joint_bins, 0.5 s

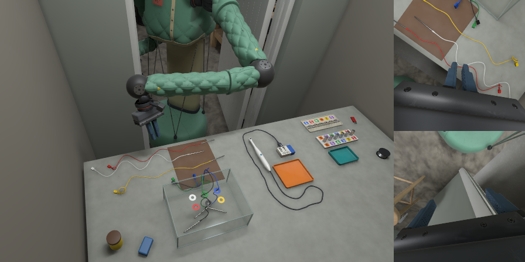R joints -34 3 -11 143 1 -100 1, 307 -158 673, 13 10 -99, -18 98 8, 110. L joints 70 46 -75 101 55 -104 -63, 820 304 916, 17 37 -92, 92 -40 1, 12. Torso joints 672. Camera 1409 684 1678, -65 -23 -72, -39 92 6

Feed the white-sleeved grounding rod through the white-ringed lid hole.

128 128 128 128 128 128 128 255 128 127 128 128 128 127 130 28 128
